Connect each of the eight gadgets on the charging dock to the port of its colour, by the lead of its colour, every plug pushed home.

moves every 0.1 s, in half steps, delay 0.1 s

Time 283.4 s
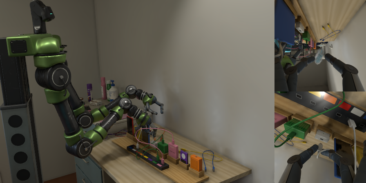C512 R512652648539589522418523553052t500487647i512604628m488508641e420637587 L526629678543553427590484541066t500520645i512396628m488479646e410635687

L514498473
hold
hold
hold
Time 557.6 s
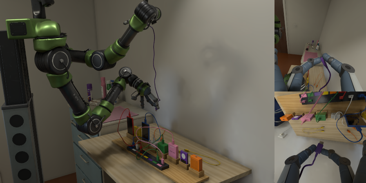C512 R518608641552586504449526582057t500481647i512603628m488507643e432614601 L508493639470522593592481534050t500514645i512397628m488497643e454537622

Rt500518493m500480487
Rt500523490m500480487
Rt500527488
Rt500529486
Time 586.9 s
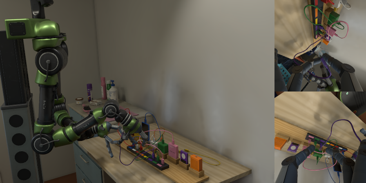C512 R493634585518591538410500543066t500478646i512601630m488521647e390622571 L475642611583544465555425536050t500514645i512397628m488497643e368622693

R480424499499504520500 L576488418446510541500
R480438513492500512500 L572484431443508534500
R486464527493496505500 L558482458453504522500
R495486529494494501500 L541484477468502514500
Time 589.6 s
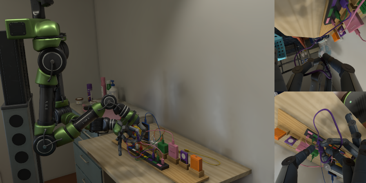C512 R492633594526594523407518532066t500478646i512602630m488521647e386621566 L491639597569545443573459555050t500514645i512397628m488497642e378623680

hold
hold
R497498505491498495500
R497498509482494491500
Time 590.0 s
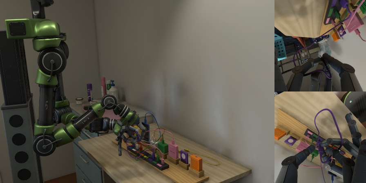C512 R492633594526594523407518532066t500478646i512602630m488521647e386621566 L491639597569545443573459555050t500514645i512397628m488497642e378623680

R497498509476494488500
R497498509478494488500
R497500507484496490500
hold
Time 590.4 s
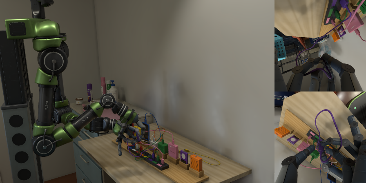C512 R492632595532594511407528525067t500478646i512603629m488521647e386621563 L491639597569545443573458555050t500514645i512397628m488497642e378623680

hold
hold
hold
Rt500510500m500483496
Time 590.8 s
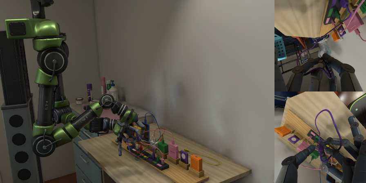C512 R492632595532594510407529524067t500478646i512603629m488521647e386621563 L491639597569544443573458555050t500514645i512397628m488497642e378623680

Rm500477491
Rm500478490
Rt500504500m500479488
Rt500507498m500479487
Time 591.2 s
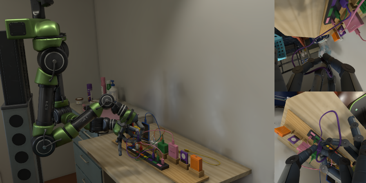C512 R491633595532594510407529524054t500483647i512603629m488506642e385621563 L491639597569544443573458555051t500515645i512397628m488498642e378623680

Rt500512497m500480487 Lm500500501
Rt500516495m500480487
Rt500520492 Lm500500502
Rt500523490 Lm500501501
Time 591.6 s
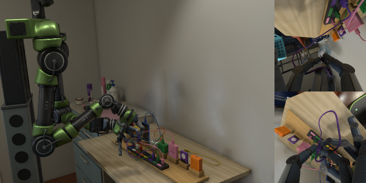C512 R491633595532594510407529524053t500484647i512603629m488506642e385621563 L491639597569545443573458555051t500515645i512397628m488496644e378623680

Rt500525488 Lm500502500
Lt500496499m500504498
hold
hold
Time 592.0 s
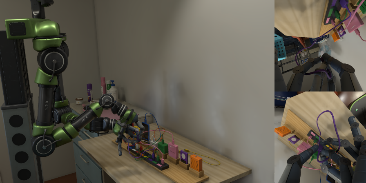C512 R492632595532594510407529524051t500487646i512604628m488508642e385621563 L491639597569545443573458555051t500514645i512397628m488496644e378623680

hold
hold
Lt500510500m500485503
Lt500515499m500485501
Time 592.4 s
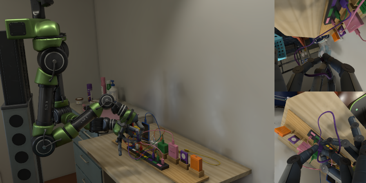C512 R492633595532594510407529524051t500488646i512604628m488508642e385621563 L491639597569545443573458555053t500515645i512397628m488494644e378623680

Lt500518499m500486501
Lt500504500m500487501
Lt500495500m500494501
Lt500492501m500497501
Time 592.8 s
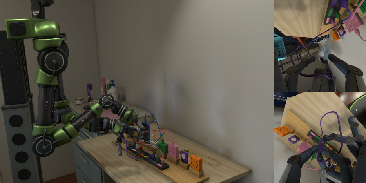C512 R492633595532594510407529524051t500488646i512604628m488509643e385621563 L491639597569545443573458555072t500527645i512397628m488478646e378623680

Lt500494500m500501500
hold
hold
hold
L491498506
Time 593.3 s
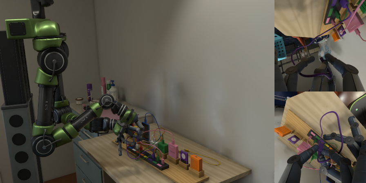C512 R492633595532594510407529524051t500488646i512604628m488509643e385621563 L491639597569545443573458555066t500521645i512397628m488479646e378623680

R500498500 L484498513
R501494496 L473498521
R505490493 L466494528
R508484488 L456482540
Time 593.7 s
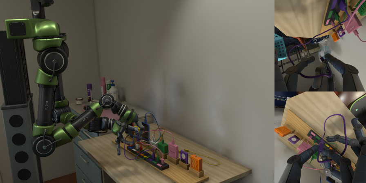C512 R492632594532594510407529524051t500488646i512605627m488509643e386621563 L487638600569545443573458555066t500521645i512397628m488480646e375623683

R511480484 L454466552
R527480477502504498500 L459446560
R540482473506506497500 L471436560502500500500
R535486480 L485450541
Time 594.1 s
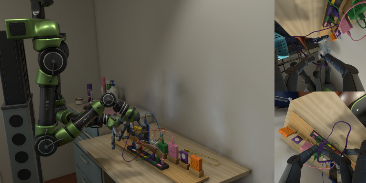C512 R496629591533594511408529526050t500488646i512603629m488509643e389622566 L481631609569545443573458555066t500521645i512397628m488479646e367622690

hold
hold
hold
L498498500
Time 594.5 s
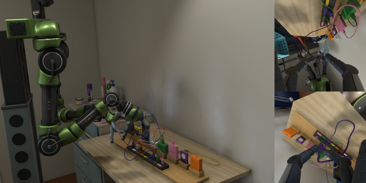C512 R499628590533594512408529527050t500488646i512602629m488509643e391622567 L480628612569545443573458554066t500521645i512397628m488479646e365622691

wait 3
R498500500
hold
R496500501
hold
hold
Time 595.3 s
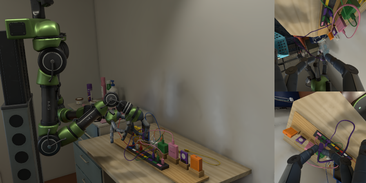C512 R499628590534594511408530527050t500488646i512602629m488509643e391622567 L480628612569545443573458554066t500521645i512397628m488479646e365622691

hold
R522492488504504499500 L515464518502500502500
R549486476506506497500 L532428535505500503500
R572482468510510496500 L549396549507500505500
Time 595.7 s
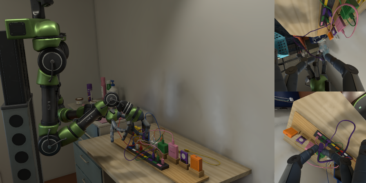C512 R502627588534593512409530529050t500488646i512602629m488509643e394623568 L482623614568546444573458554066t500521645i512397628m488479646e366622689

R580486470512510496500 L557392551509500507500
R586498483512510496500 L575406548509500507500
R591510497512510496500 L597428545509500505500
R593518509511512494500 L618448541509500505500
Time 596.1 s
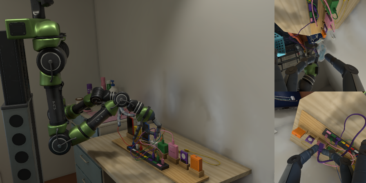C512 R517627585537592517411529536050t500488646i512602629m488509643e406623571 L495607623566552446575458552066t500521645i512397628m488479646e376623680

R593518513511512494500 L633458543511498504500
R590520515511512494500 L642462551513494504500
R587520514511510494500 L645466557513488504500
R576530518509508494500 L642490551511488504500
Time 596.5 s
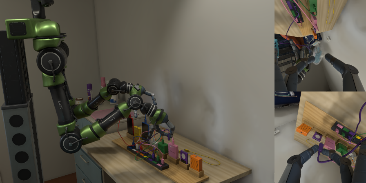C512 R533630587540589520415528544050t500488646i512602630m488509643e418622573 L519601631566557451575457551066t500521645i512397628m488479646e399621672

R562542522508508497500 L636520536511490504500
R547550527506506497500 L629546521509494505500
R541550526506504497500 L621558510509498505500
R534546523504504497500 L614562505507500505500
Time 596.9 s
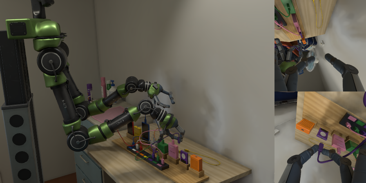C512 R543638591542588522417528549050t500488646i512602630m488509643e424621574 L543606636566562457574457551066t500521645i512397628m488479646e416615669

R530538519504504497500 L608562500507502505500
R518524513 L590570493507504503500
R507512507 L571578486505506503500
L549586480503508504500
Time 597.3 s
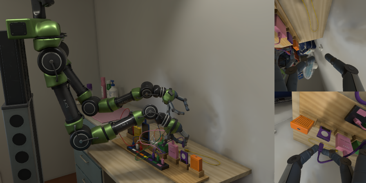C512 R548644594544587523418528550050t500488646i512602630m488509643e426621575 L560618635563565458577457548066t500521645i512397628m488479646e428609668

L537588478501508504500
L527584481503506504500
L522572486
L515546491
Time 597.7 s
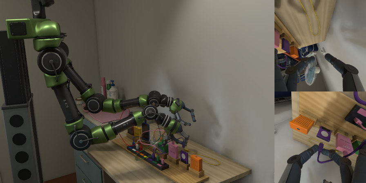C512 R547644594544587523418528550050t500488646i512602630m488509643e426621575 L566632632560567456579458544066t500521645i512397628m488479646e434605667

hold
hold
hold
hold
hold
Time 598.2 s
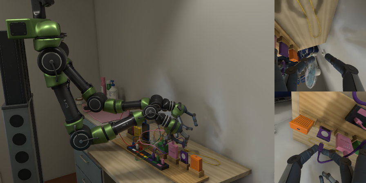C512 R547644594544587523418528550050t500488646i512602630m488509643e426621575 L567635631560568457579458544066t500521645i512397628m488479646e435604666

hold
L496498503
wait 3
R501504506 L498498502
R504512510498502502500
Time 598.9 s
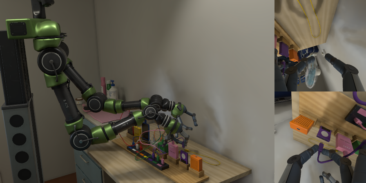C512 R547644594544587523418528550050t500488646i512602630m488509643e426621575 L567635631560568457579458544066t500521645i512397628m488479646e435604666

R504518510
R503520504
R500516502
R498512500500498500500
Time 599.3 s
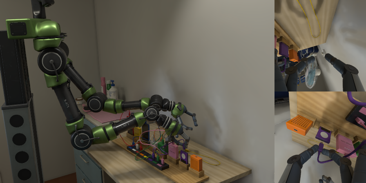C512 R548648595543588522418527551050t500488646i512602630m488509643e427621575 L567635632560568457579458544066t500521645i512397628m488479646e435604666

R498508500500492500500
R498506500500488500500
R496506501500502500500
R496508501500518500500
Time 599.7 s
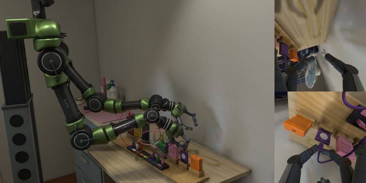C512 R548649595542588524416527548050t500488646i512602630m488509643e426621575 L567635632560568457579458544066t500521645i512397628m488479646e435604666

R496508503500516500500
R498510502500502500500
R498508500500494500500t500499500
hold
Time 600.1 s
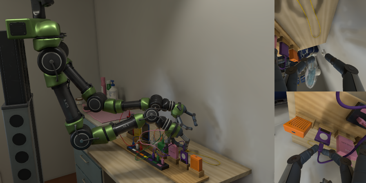C512 R548649595544587522419527552051t500487646i512602630m488508642e426621575 L567635632560567457579458544066t500521645i512397628m488479646e435604666

R498506500
Rt500507498
Rt500515495
Rt500521492
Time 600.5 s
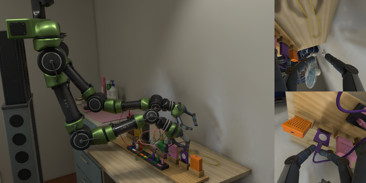C512 R548650595543587523418527551055t500481647i512602630m488503641e426621575 L567635632560567457579458544066t500521645i512397628m488479646e435604666

hold
L498498500
Rt500508498
Rt500512497
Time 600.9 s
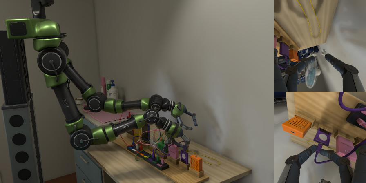C512 R548650595543587523418527551053t500483647i512602630m488505641e426621575 L567635632560567457579458544066t500521645i512397628m488479646e435604666

R500506498498496500500t500516496
R500508498498494500500t500520493
R498512500498500502500t500524490
R494516501500508502500t500527487
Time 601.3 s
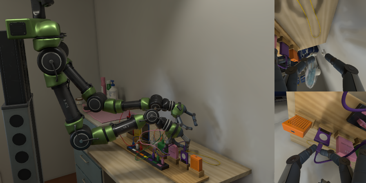C512 R548650595543587523418528549052t500484647i512602630m488506641e426621575 L567635632560567457579458544066t500521645i512397628m488479646e435604666

R496518501500506502500
R498520498498498500500
hold
R496514501498498502500
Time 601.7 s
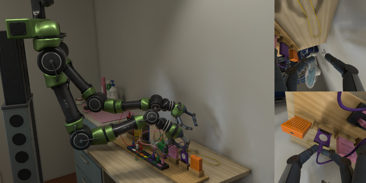C512 R549651595544587523418528550051t500487646i512602630m488508642e426621575 L567635632560567457579458544066t500521645i512397628m488479646e435604666

hold
hold
R496506501
R496498501
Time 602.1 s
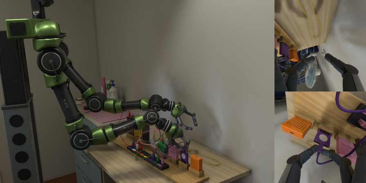C512 R549651595543587523418528550051t500487646i512602630m488508642e426621575 L567635632560567457579458544066t500521645i512397628m488479646e435604666

R496496501
R496496501
hold
hold
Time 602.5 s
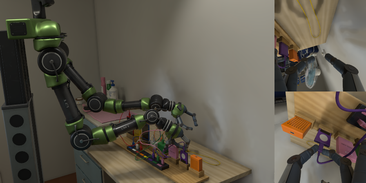C512 R548651595543588522418527550050t500488646i512602630m488509642e426621575 L567635632560568457579458544066t500521645i512397628m488479646e435604666

hold
hold
Rt500487500m500511499
Rt500483499m500510498
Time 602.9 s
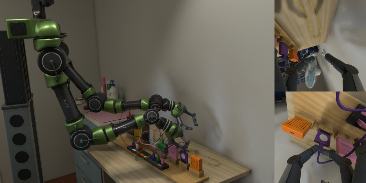C512 R548650595543588522418527550050t500488646i512602630m488509642e426621575 L567635632560568457579458544066t500521645i512397628m488479646e435604666

Rt500484498m500510498
Rt500491499m500513499
Rt500502501m500507503
Rt500506502m500502505
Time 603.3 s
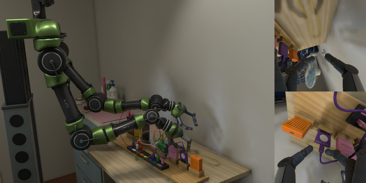C512 R548651595543588522418527550072t500473644i512602630m488522640e426621575 L567635632560568457579458544066t500521645i512397628m488479646e435604666

Rt500506501m500497504
Rt500504500m500498503
hold
Rm500501502
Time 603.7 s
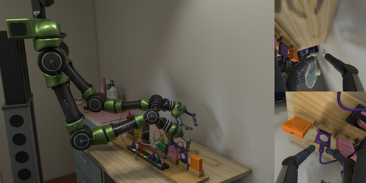C512 R548651595543588522418527550065t500479645i512602630m488521645e426621575 L567635632560568457579458544066t500521645i512397628m488479646e435604666

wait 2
R496498503503504504500
R492496503505508505500
hold
R492496501503504504500
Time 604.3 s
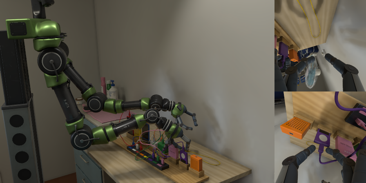C512 R548650595541588523419524553066t500479645i512602630m488521647e427621575 L567635632560568457579458544066t500521645i512397628m488479646e435604666

R494496501500502502500
hold
R498498500
hold
hold
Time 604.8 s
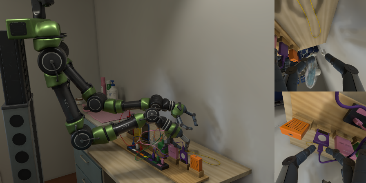C512 R547650595541589523419523554065t500479645i512602630m488521647e427620576 L567635632560568457579458544066t500521645i512397628m488479646e435604666

Rt500509500m500482496
Rm500477491
Rt500507500m500478490
Rt500505500m500480489
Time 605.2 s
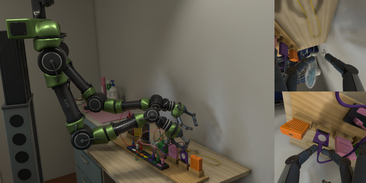C512 R547650595541589523419523554054t500484646i512602630m488507642e427621576 L567635632560568457579458544066t500521645i512397628m488479646e435604666

Rt500508498m500480487
Rt500513497m500480487
Rt500517495m500480487
Rt500521492
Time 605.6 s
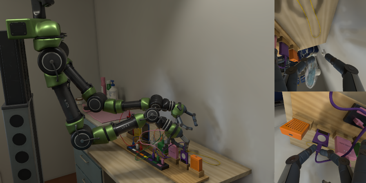C512 R547650595541589523419523554053t500483647i512602630m488505642e427621576 L567635632560568457579458544066t500521645i512397628m488479646e435604666

Rt500524489
Rt500526486
hold
hold
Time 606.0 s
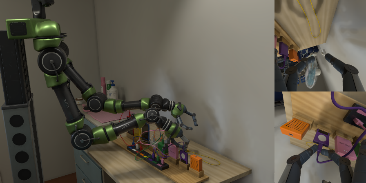C512 R547650595541589523419523554050t500488645i512602630m488508643e427620576 L567635632560568457579458544066t500521645i512397628m488479646e435604666

hold
R500504498503498506500
R503508495506496509500
R505512493506494509500
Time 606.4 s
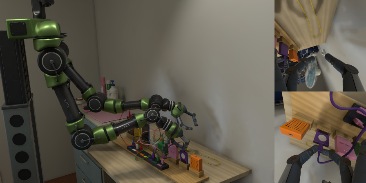C512 R548650595539589524418521554050t500488645i512602630m488509643e428620575 L567635632560568457579458544066t500521645i512397628m488479646e435604666

R501514496503494506500t500499501
R498516498501500504500
R496516501498508502500t500499501
R498514498498504500500t500507499
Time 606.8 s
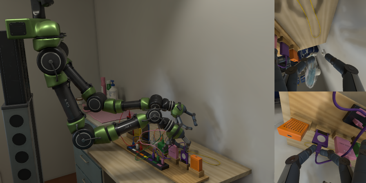C512 R548651595536589526417518553055t500480648i512602630m488502640e429620575 L567635632560567457579458544066t500521645i512397628m488479646e435604666

R500512498498498500500t500515496
R501512496t500522493
R499512496500500502500
hold
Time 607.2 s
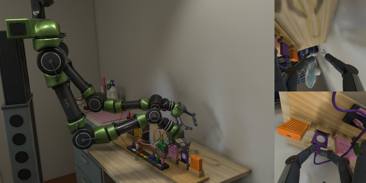C512 R548651595537589526417519553054t500482648i512602630m488503640e429620575 L567635632560567457579458544066t500521645i512397628m488479646e435604666

Rt500510496
R498504498t500514493
R498496498t500518490
R500494498t500523488
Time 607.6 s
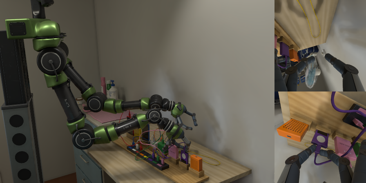C512 R548651595536589526417518553054t500482646i512602630m488503640e429620575 L567635632560567457579458544066t500521645i512397628m488479646e435604666

R500494498t500527486
Rt500530485
hold
hold
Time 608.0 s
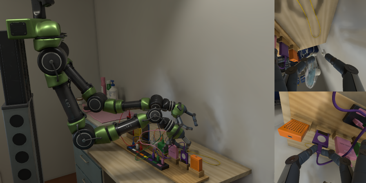C512 R548651594536590526417518553051t500487645i512602630m488508641e429620575 L567635632560568457579458544066t500521645i512397628m488479646e435604666

hold
hold
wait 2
R498496502
hold
